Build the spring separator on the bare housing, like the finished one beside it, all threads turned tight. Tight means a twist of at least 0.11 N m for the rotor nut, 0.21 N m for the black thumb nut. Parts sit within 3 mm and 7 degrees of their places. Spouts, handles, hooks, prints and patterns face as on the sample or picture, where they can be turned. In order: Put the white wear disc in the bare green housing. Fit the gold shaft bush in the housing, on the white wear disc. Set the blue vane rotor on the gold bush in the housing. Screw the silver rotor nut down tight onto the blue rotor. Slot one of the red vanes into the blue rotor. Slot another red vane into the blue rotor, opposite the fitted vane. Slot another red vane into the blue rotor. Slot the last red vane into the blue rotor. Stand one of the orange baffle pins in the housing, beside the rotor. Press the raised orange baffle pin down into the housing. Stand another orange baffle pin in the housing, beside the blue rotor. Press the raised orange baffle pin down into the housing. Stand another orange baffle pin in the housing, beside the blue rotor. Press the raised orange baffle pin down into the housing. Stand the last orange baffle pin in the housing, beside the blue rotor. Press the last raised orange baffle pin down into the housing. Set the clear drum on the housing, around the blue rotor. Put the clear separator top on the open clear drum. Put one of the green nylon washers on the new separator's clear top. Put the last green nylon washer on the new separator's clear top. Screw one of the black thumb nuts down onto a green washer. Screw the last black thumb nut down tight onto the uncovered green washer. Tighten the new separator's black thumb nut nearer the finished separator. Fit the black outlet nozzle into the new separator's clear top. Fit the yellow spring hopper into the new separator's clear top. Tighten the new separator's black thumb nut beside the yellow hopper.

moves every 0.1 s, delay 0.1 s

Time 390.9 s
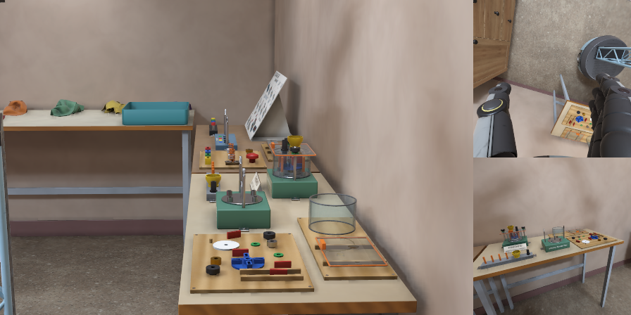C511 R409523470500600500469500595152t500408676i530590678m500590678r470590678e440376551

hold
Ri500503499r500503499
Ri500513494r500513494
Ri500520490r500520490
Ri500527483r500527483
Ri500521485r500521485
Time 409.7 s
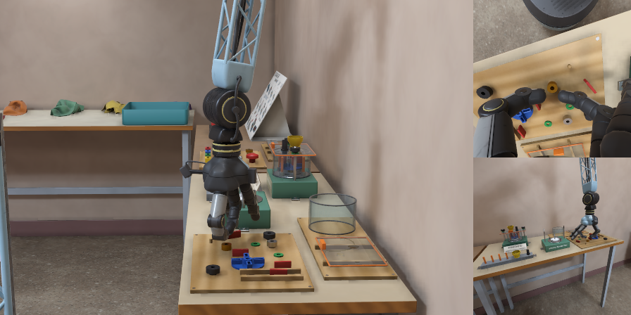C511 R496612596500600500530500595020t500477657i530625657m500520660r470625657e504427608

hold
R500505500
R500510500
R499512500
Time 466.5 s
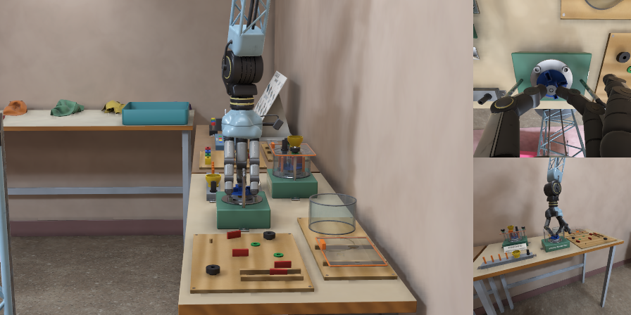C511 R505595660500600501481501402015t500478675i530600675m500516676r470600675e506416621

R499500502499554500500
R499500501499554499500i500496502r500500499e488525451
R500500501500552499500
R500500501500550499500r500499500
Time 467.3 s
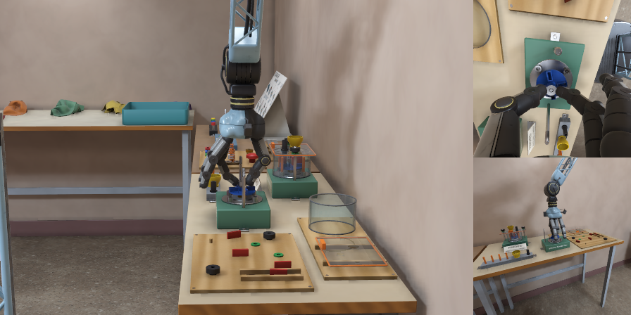C511 R505595660499600500400499507015t500478675i530595676m500517676r470595676e496434590

R499500501500525500500
R499501501500516500500
R499500500500507500500
hold
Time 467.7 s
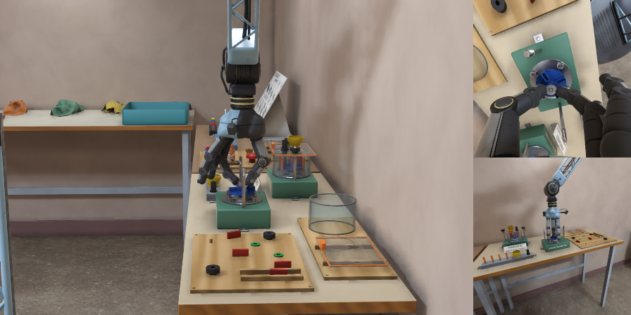C511 R505595661500600500407500537015t500478675i530595676m500516676r470595676e494438586

R499501499500500500500
hold
Rt500515494i500499501m500478491
Rt500507498m500490497
Rt500499500i500500499m500499500
Ri500500499m500501500
hold
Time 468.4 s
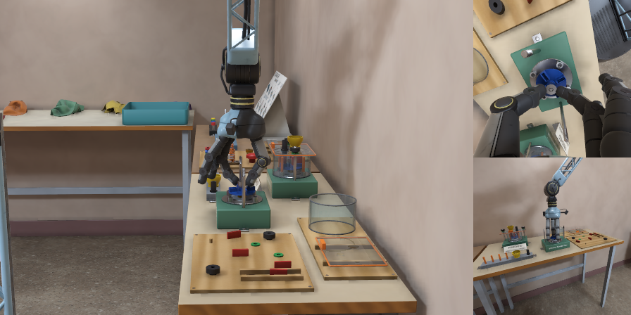C511 R505595661500600500407500538018t500476675i530594676m500518676r470595676e494438586

Rt500500499i500501500
Rt500499500m500501500
Rt500498500m500502500
hold
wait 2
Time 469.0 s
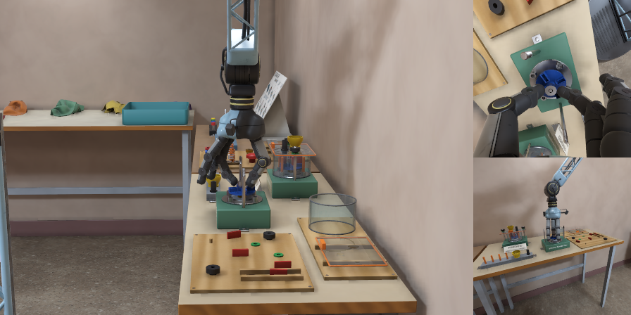C511 R505595660500600500407500537024t500473675i530595676m500520676r470595676e494438586

R500500500500504500500
R501500499500510500500i500503498m500501500r500504498
R502500499500514500500i500514492m500503500r500515492
R501500499500515500500t500499500i500517491m500504501r500520489
R500501500500516500500i500520488m500504501r500519488
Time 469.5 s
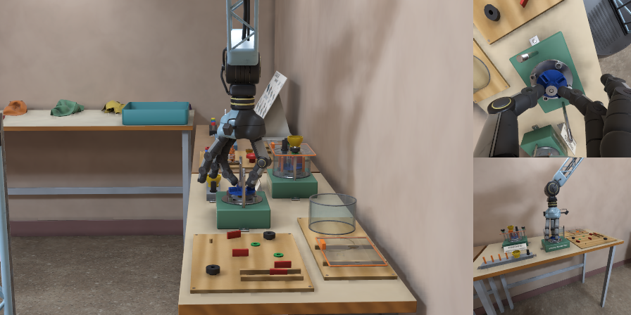C511 R506595660500600500414500550026t500473675i530604671m500522677r470604672e492440583

R500500500500517500500i500515490m500503501r500514490
R500500500500513499500t500499501i500510492r500510492
Ri500506495
R499500501500501500500
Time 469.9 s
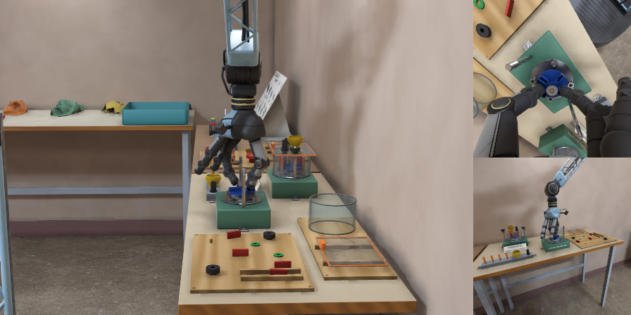C511 R506595660500600500426500567030t500472676i530622659m500525678r470622659e491443580

Rr500502498
hold
hold
R500500500500504500500
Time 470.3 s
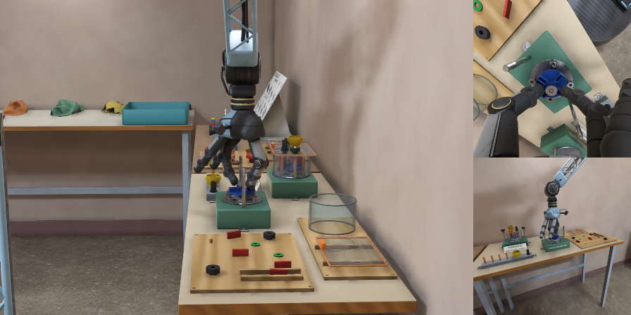C511 R506595660500600500425500567030t500472676i530624657m500525678r470624657e491443581

R500500500500510500500e495508493
R500500500500514500500
R500500500500515500500
R501500500500516500500
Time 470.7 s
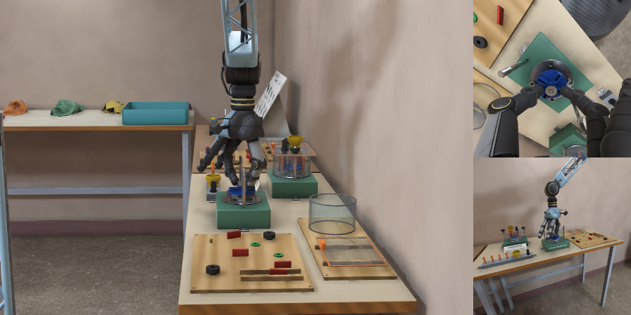C511 R506595660500600500438500579030t500472676i530624657m500525678r470624657e489446578

R500500500500517500500
R500500500500513500500
hold
hold
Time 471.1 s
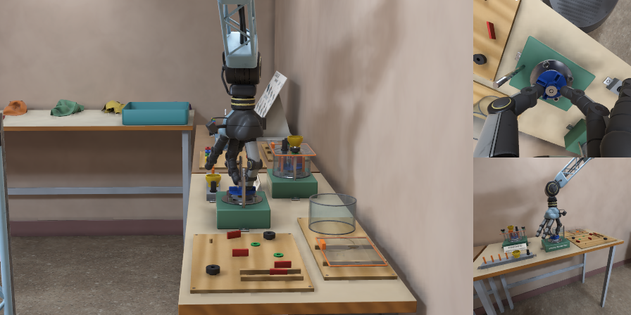C511 R506595660500600500453500588030t500472676i530624657m500525678r470624657e487449576

R500500500500500499500
hold
R499500500500496500500
R500500500500490500500
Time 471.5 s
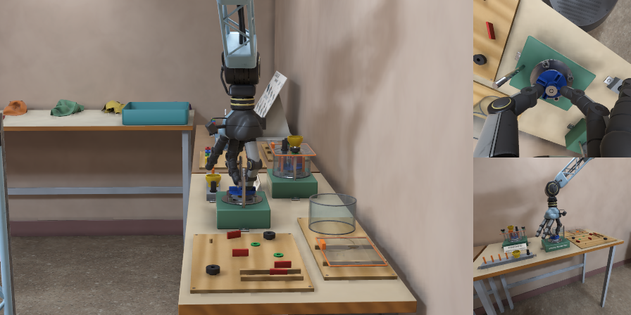C511 R506595660500600500451500587030t500472676i530624657m500525678r470624657e487449576

R500500500500477500500
R499500500500463500500e513481517
R500499500500455501500
R500499500500453501500
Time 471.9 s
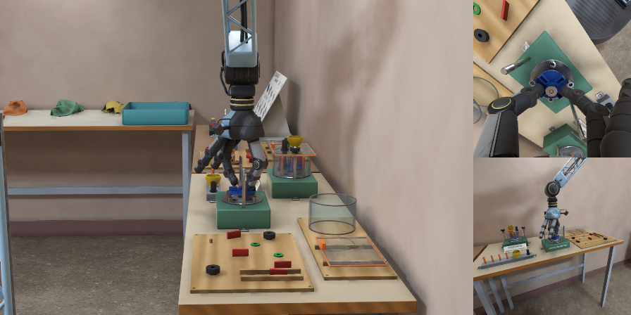C511 R506595660500600500417500556030t500472676i530624657m500525678r470625657e492441582

R500500499500453500500e515476525
R499500499500453500500
R500499499500452500500
R501499499500451501500e514476532
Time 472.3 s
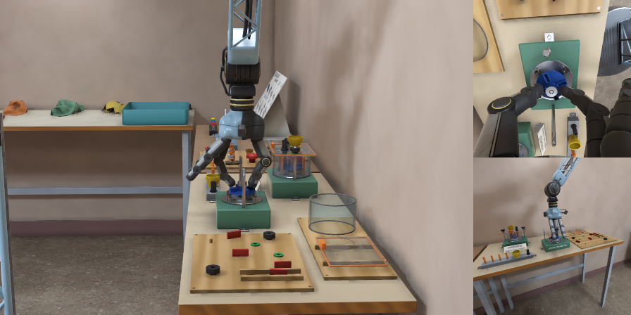C511 R506595660501600500400501491030t500472676i530624657m500525678r470625657e498431594

R500500500500453501500
R500500499500463500500
R500499499500475500500
R500500500500488500500
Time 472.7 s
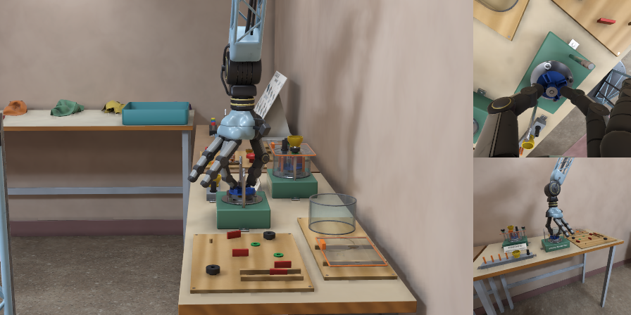C511 R506595660500600500420500440030t500472676i530624657m500526678r470625657e502424604

hold
hold
hold
hold
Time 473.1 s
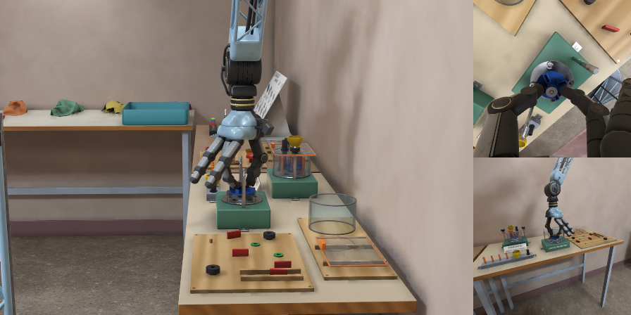C511 R506595660500600500422500438030t500472676i530624657m500526678r470625657e502424605

Rt500501500m500500501
R500499500
Rm500499500
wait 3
R500494500500495500500t500497500m500503500
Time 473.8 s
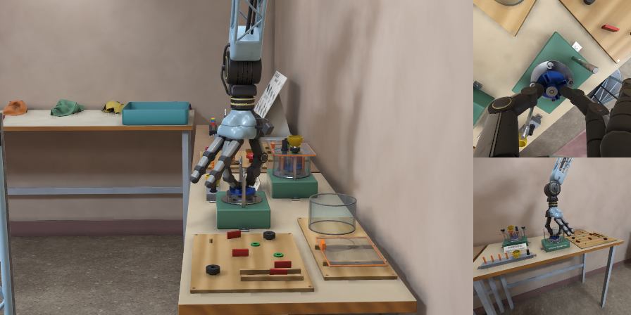C511 R506595660500600500422500438029t500473676i530624657m500525678r470625657e502423605

R500490500500490501500t500493500m500507500
R500491500499480501500t500490500m500510500
R500497500499471501500t500489500m500511500e506485525
R500499500500465500500t500488500m500511500
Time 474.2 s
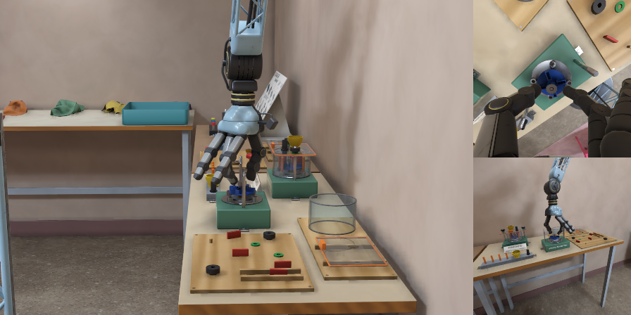C511 R506592660500600499441499419047t500464676i530624657m500535678r470625657e504417612

R499500500500464500500t500488500m500511500
R499499500500464500500t500489500m500511500
R500499501499464501500
R500499501499464501500m500504500
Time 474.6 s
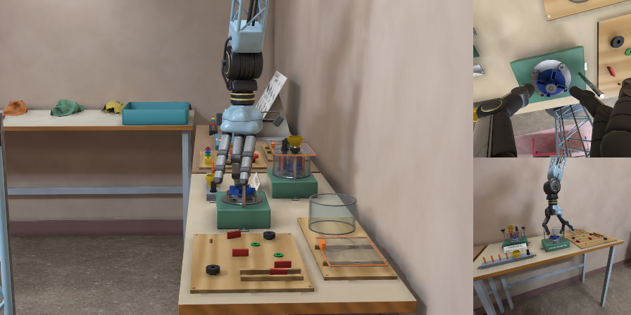C511 R505592660500600499488499401066t500454676i530624657m500543678r470625657e506412625

R502500501499462500500t500495500
R501503500499459500500t500491500m500513500
R501503500498460501500t500491500m500514500e502495536
R499500500499462500500t500497500m500505500e501495531
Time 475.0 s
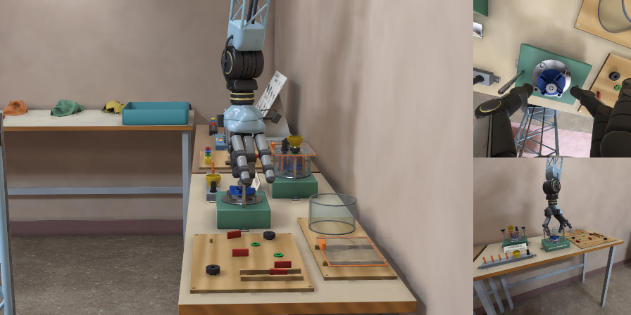C511 R506592660501600499541499409077t500449676i530624657m500549678r470625657e507409637

R499500500499463500500m500499500e501496527
R499500500499465500500t500501500m500498500
R500501500500468500500
R500501500500475500500
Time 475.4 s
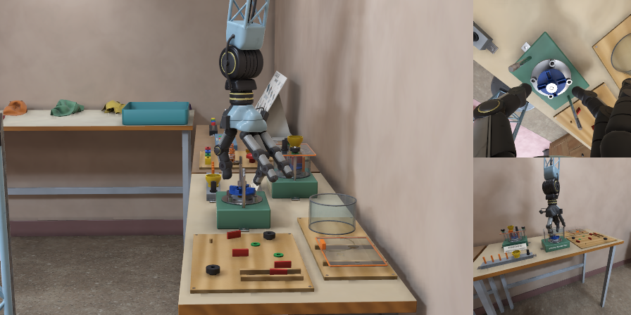C511 R505592660502600499580498440077t500449676i530624657m500549678r470625657e508408646

R500500499500483500500
R500500500500492500500
hold
hold
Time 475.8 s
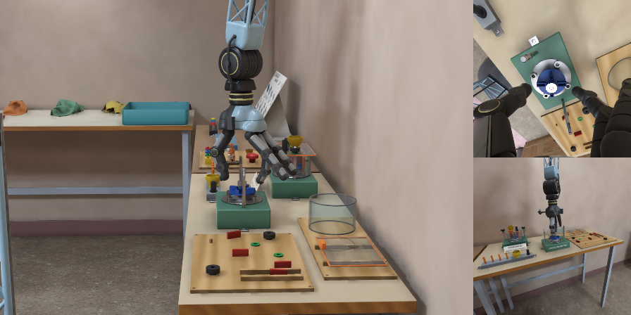C511 R505592660502600499589498454077t500449676i530624657m500549678r470625657e508408647

hold
R500506500
R500512500
R500514500
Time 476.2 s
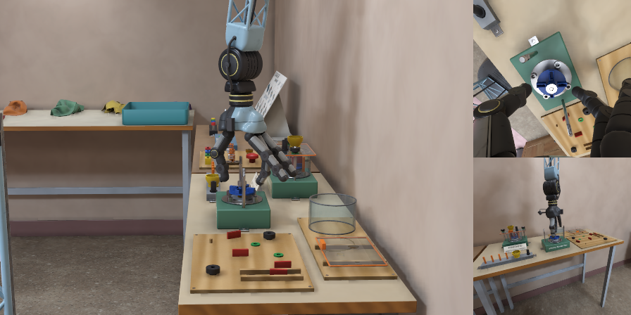C511 R505595660502600499588498453077t500449676i530624657m500549678r470625657e508410647

R500512501
R500508501
R500503500
hold
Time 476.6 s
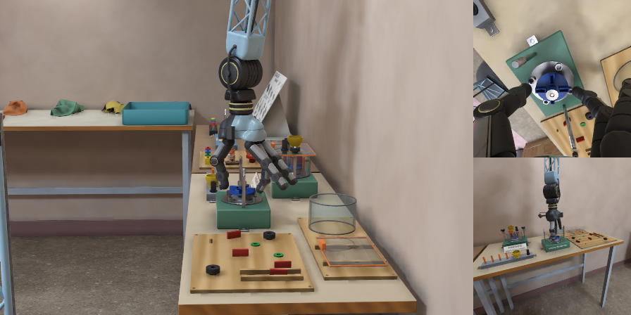C511 R506598660502600499588498453077t500449676i530624657m500549678r470625657e509414647

hold
Rt500502500m500498500
Rt500505500m500495500
Rm500495500
Rt500505500m500495500
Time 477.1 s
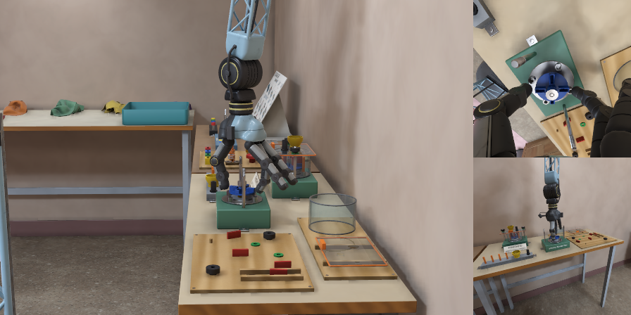C511 R505598660502600499588498453072t500451676i530624657m500546678r470625657e509414647

Rt500505500m500495500
Rt500505500m500495500
Rt500501500m500499500
Rt500503499i500499501m500495499r500498502
Rt500506499i500495504m500490499r500493506
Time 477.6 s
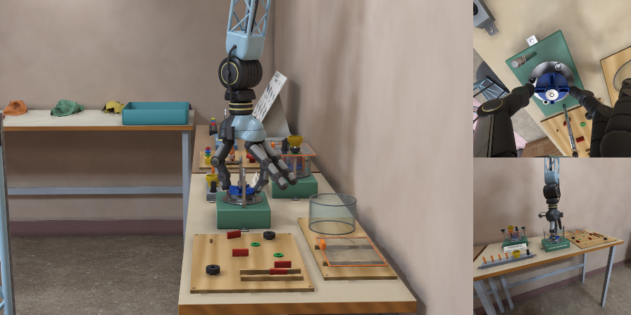C511 R505598660502600499588498453064t500455676i530624657m500543678r470624657e509414647

Ri500492506r500493506
R500500500500499500500t500507499i500492506m500490499r500492506
R500500500500494500500i500492506r500492506
R500500500500488500500i500492505r500492506
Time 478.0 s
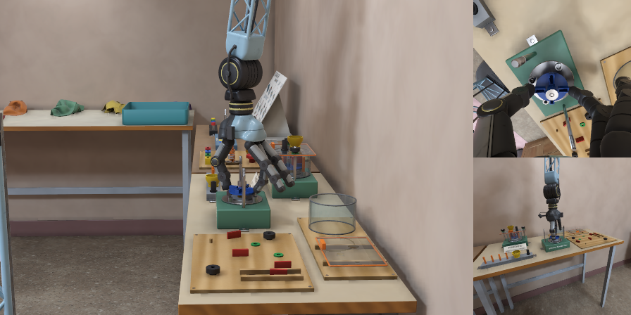C511 R505598660502600499590498456063t500456676i530615665m500541678r470615665e509414647

R500500500500483500500i500492505r500492505
R500500500500480500500i500492505r500492505
R500500500500481500500i500492505r500492505
R500500501500485500500i500492505r500492505
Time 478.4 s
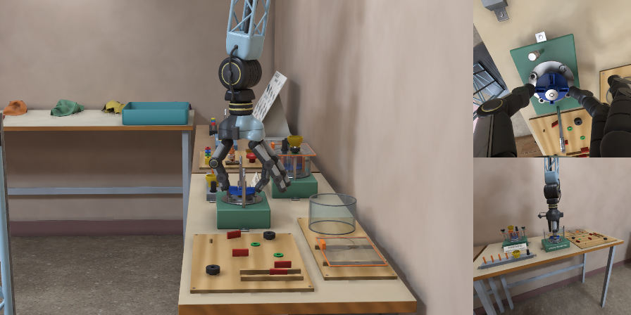C511 R505598660502600500598498481063t500456676i530605671m500542678r470605671e509413650

R500500500500492500500i500491504r500492504
hold
Ri500495502
Rr500497501
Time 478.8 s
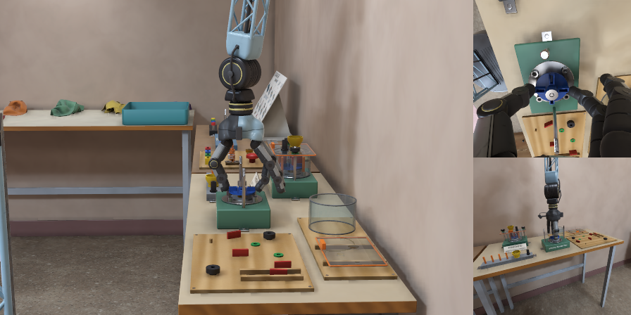C511 R505598660502600500599498488063t500456676i530595676m500542678r470596676e509413650

hold
R500500500500503500500
R500500500500506500500
R500500500500505500500
hold
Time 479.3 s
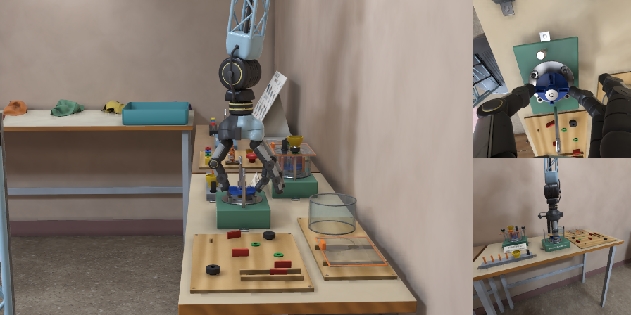C511 R505598660502600500598498483063t500456676i530595676m500542678r470595676e509413650

R500500500500501500500
hold
Rt500505500m500493499
Rt500502500m500498500
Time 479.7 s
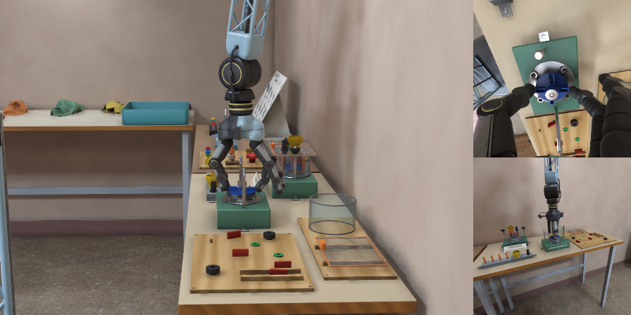C511 R505598660502600500598498482063t500456676i530595676m500542678r470595676e509413650

Rt500499500m500501500
hold
Rt500499500m500501500
Rt500499500m500501500
Rt500497500m500503500
Rt500495500m500504500
Rt500496500i500502499r500502499
Rt500498500i500514493r500515492
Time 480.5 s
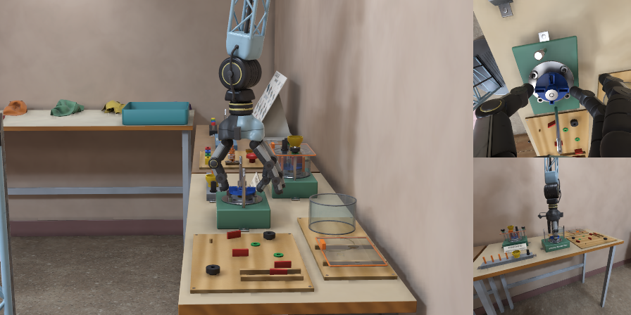C511 R506598660502600500598498482072t500451676i530595676m500546678r470595676e509413650

Ri500520489r500517491
Ri500516490r500516490
R500499500i500515489r500515489
Ri500511491r500513490
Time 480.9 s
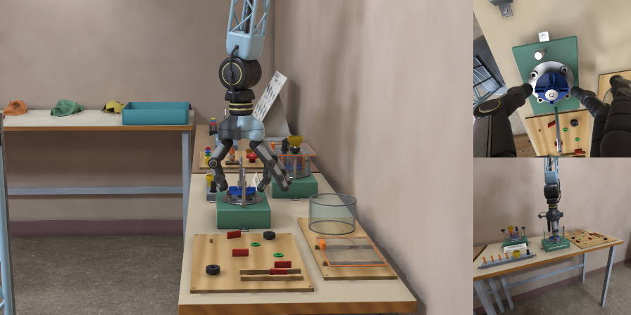C511 R506598660502600500598498482074t500450676i530613666m500547678r470613666e509413650

Ri500508494
Ri500505496
Rr500502498
R499498500t500502500m500498500
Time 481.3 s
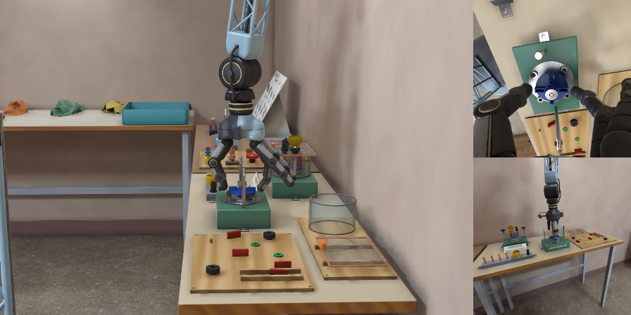C511 R506598660502600500598498482074t500450676i530624657m500547678r470624658e509413650

R499487500t500505500m500495500
R500476497499502500500t500508500m500491500
R500477480495510501500t500511500m500489500
R498486462491519502500t500512500m500489500
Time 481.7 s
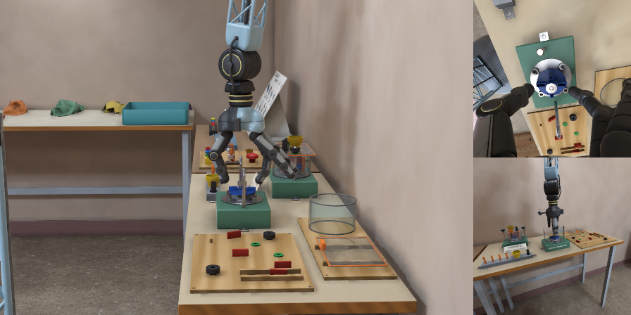C511 R505591657502600497597497476059t500457676i530624657m500539678r470625657e507406652

R498495453488524503500t500512500m500489500
R499499450488526504500t500512500m500489500
R499504451488526506500t500512500m500488500
R499510451488526507500t500512500m500493500e491541575
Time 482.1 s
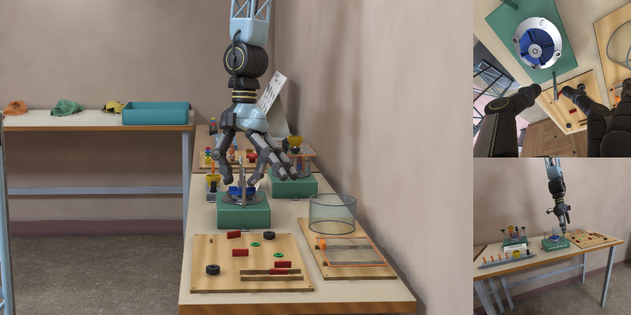C511 R504590636492598483583497444032t500471676i530624657m500525679r470625657e506408670

R501516453488526508500t500506500m500494500e491557567
R502524460489525508500t500506500m500495500e493565546
R502532469490523508500t500506498i500498502m500489497r500498502
R500535481492518507500t500503500i500501500m500498500r500500501e498558508
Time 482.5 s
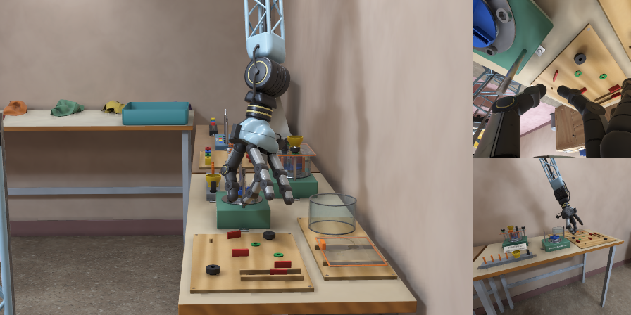C511 R503600620472593476558496419015t500479676i530624657m500517678r470624657e503433688

R500529492495512505500t500501500m500501500e499542499
R500518497
R499508499499501500500
hold
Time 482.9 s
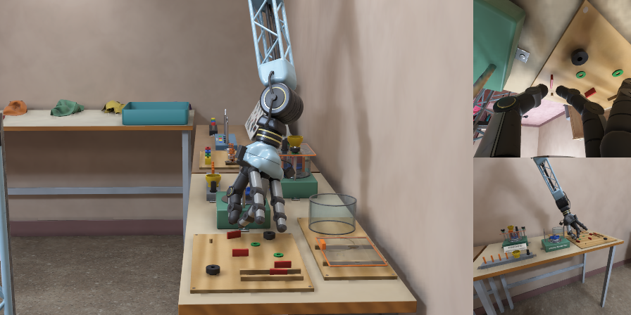C511 R503608618465590475549495413014t500480676i530624658m500518678r470624657e503444688

hold
R499508499
R498515498
R498516498
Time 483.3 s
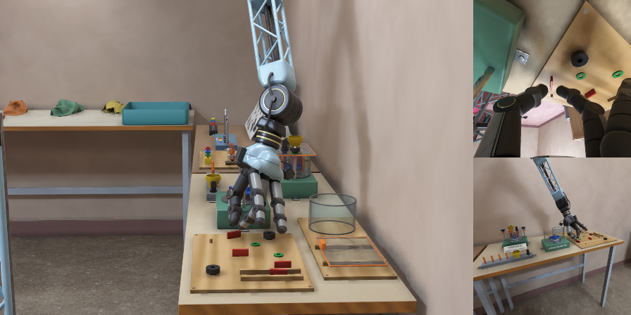C511 R503611617465590475549494413015t500480676i530624658m500518678r470624657e503447688

R500512499
R500506500
hold
R500502500
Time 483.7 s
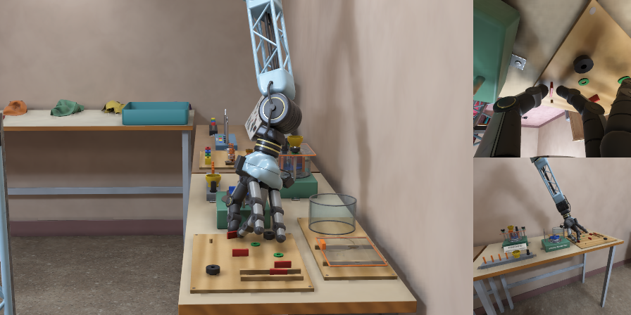C511 R503614617465590475549495413014t500481675i530624658m500518678r470624657e503450687

hold
Rt500501500i500501499m500499500
Rt500504500m500495500
hold
Rt500504500m500495500
Rt500504500m500495500
Rt500504500m500495500
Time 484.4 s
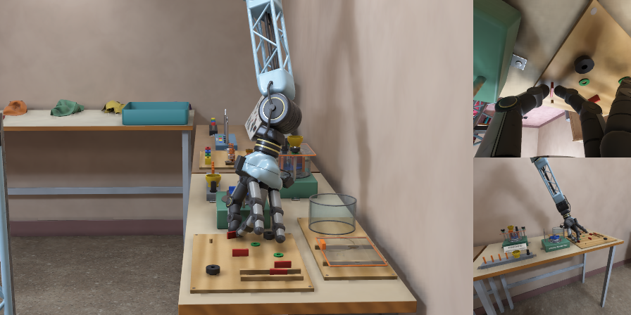C511 R502614617465590475549495413006t500484676i530623659m500513678r470624657e503450687

Rt500504500m500495500
Rt500501500m500498499
Rt500503499i500499501m500494497r500497503
Rt500504498i500495504m500493496r500493506
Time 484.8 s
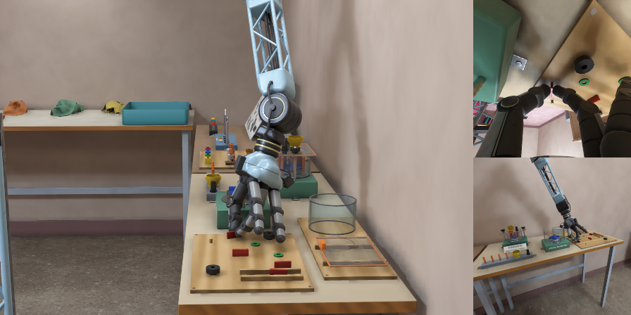C511 R503614617465590475549495413002t500485676i530623659m500510678r470624658e503450687

Rt500505498i500492506m500492497r500493506
Ri500492506r500492506
Ri500492506r500492506
Ri500492505r500492506
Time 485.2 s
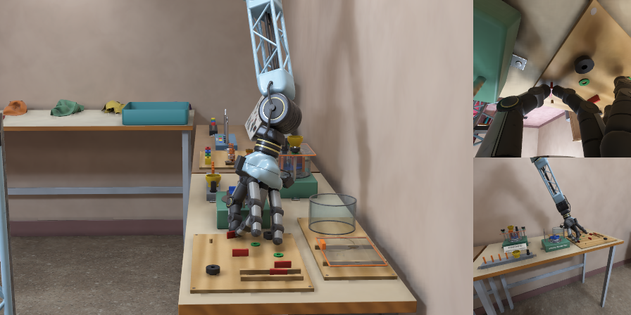C511 R502614617465590475549495413001t500485676i530613666m500509678r470614666e503450687

Ri500492505m500493497r500493505
R500500499t500507497m500490495r500497502
R500495499t500516493i500497502m500477488r500501499
R500487499500500499500t500523488i500496502m500467480r500500499
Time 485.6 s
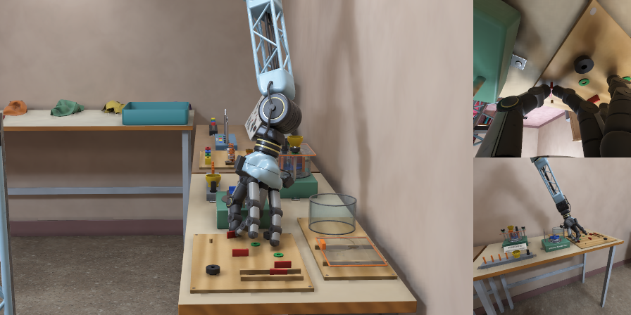C511 R502613617466590475549495413000t500486675i530606671m500509677r470609669e503449687

R499476500502502495500t500518492i500494503m500474486r500496502
R498470501505504490500t500511495i500493504m500482491r500492505
R499473500505505490500t500512495i500493504m500480490r500492505e511449465
R499481500504504492500t500515493m500475487r500493504e507462469
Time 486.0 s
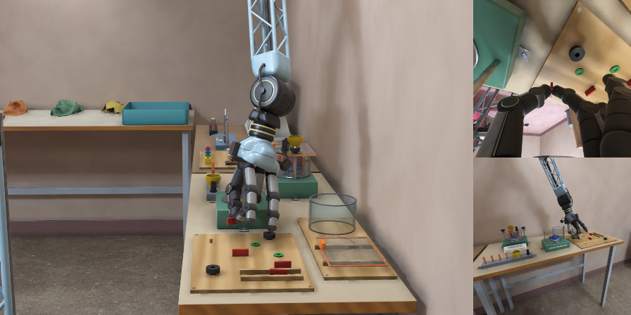C511 R503603617475595481545494411000t500487675i530598675m500509677r470602673e507431677

R499486502503503493500m500477488e505468469
R499486502503503493500t500513494m500480490r500497501e505468460
R498486500503503493500t500512495i500499500m500481491r500498501e504469451
R498487500503503494500t500514494m500477489r500498501
